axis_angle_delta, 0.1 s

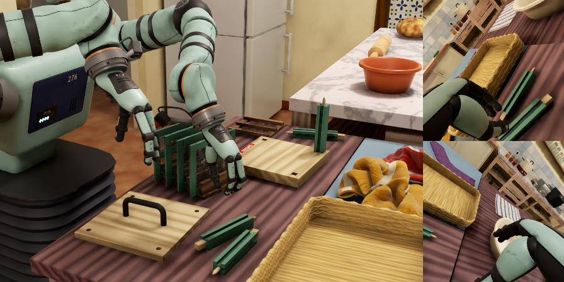R 570 -295 244, -1 0 -100, 91 -41 0, 81, tips 13 -10 103, 18 89 104, 3 90 105. L 626 -104 104, 0 0 -100, -95 31 0, 16, tips 13 -25 104, 18 -53 105, 3 -54 105. Base. Camera 1040 -936 564, -43 82 -37, 88 47 0

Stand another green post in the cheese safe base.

right position: 0.0 0.0 0.0
left position: 0.0 0.0 -0.5; gripper: 1.6; thumb: 0.0 0.0 0.1; index: 0.0 0.0 0.0; middle: 0.0 0.0 0.0
base: 0.0 0.0 0.0
